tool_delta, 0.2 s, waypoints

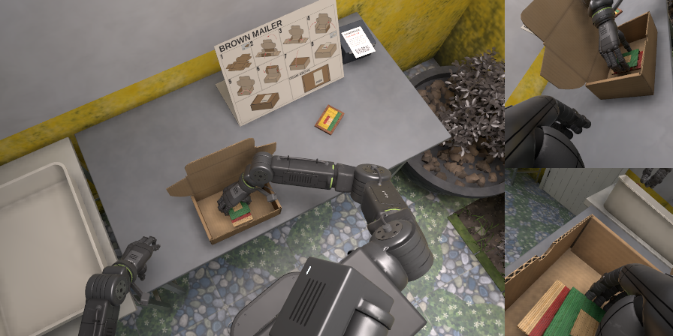R -51 1242 342, 4 100 -8, -91 0 -42, 61, tips 12 2 104, 18 75 105, 4 75 105, -10 75 102, -22 69 93. L -278 1117 160, 0 100 0, -33 0 -94, 79, tips 13 7 104, 17 -83 106, 3 -86 106, -10 -86 102, -23 -82 89. Base. Camera 2050, 0 93 36, 100 0 0

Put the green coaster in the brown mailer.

R500500494500500500502t500500500i500501500m500501500r500501500l500503500 L500500500500500500501t499499500i500498500m500500500r500500500l499497498 B500500500
